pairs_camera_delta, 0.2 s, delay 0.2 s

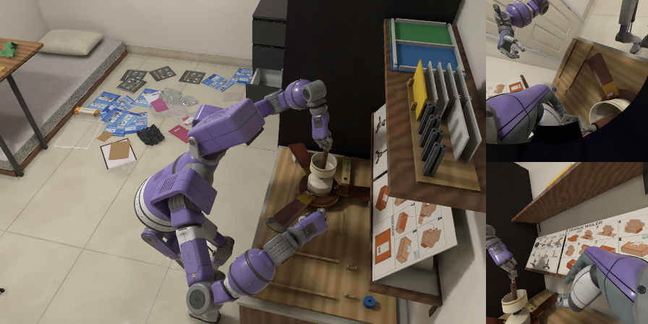R 233 168 1259, 22 -16 96, 89 -38 -27, 11, tips 15 28 124, 15 65 125, 7 44 74, -10 40 66. L 336 -80 1524, 57 46 68, 25 -89 39, 16, tips 15 -25 124, 15 -68 125, 6 -45 63, -10 -43 56. Base. Camera 2181, -1 -71 -71

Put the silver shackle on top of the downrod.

R: position x=+0 y=+0 z=+0 grip=+1 thumb thumb_x=+0 thumb_y=+0 thumb_z=+0 index index_x=+0 index_y=+0 index_z=+0 middle middle_x=+0 middle_y=+0 middle_z=+0 ring ring_x=+0 ring_y=+0 ring_z=-1 | L: position x=+2 y=-8 z=+5 rotation rx=-7.6 ry=-1.2 rz=+1.3 grip=-14 thumb thumb_x=+0 thumb_y=-10 thumb_z=-2 index index_x=+1 index_y=+10 index_z=-2 middle middle_x=+0 middle_y=+0 middle_z=+0 ring ring_x=+0 ring_y=+0 ring_z=+0 | base forward=+0 left=+0 turn_left=+0.0
